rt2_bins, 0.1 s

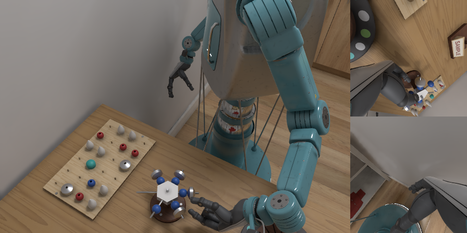R 195 -227 562, -16 77 -61, 78 -28 -56, 96, tips 15 -12 123, 21 106 124, 4 106 125. L 246 489 844, 87 -50 2, -6 -6 100, 23, tips 15 -20 124, 15 -73 125, 7 -44 71. Base. Camera 333 858 1598, -7 -67 -74, -99 10 0

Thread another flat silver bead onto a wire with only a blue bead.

0 128 128 128 128 128 128 0 128 128 128 128 128 128 128 128 128 129 126 140 139 124 122 191 128 128 128 128 128 128 128 128 128 128 128 128
